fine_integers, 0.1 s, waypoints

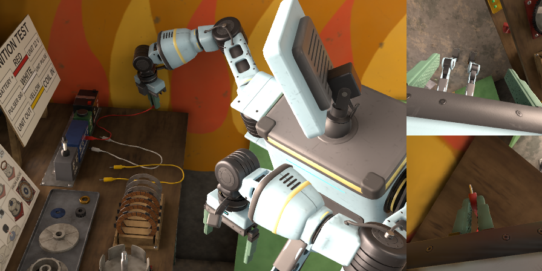R 1 -763 893, -27 0 -96, -1 100 0, 11. L 431 -39 1033, 0 0 -100, 0 -100 0, 110. Base. Camera 1122 470 1902, -62 -55 -56, -69 72 7
104,-76320,89321,104,-28683,-35,1077,43077,-3894,103339,-31413,-27,2,11000,0,0,0

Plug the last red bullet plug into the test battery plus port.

1984,-77404,89470,4656,-28325,581,0,43070,-3879,103354,-31415,-25,-2,11000,-47,-11,0
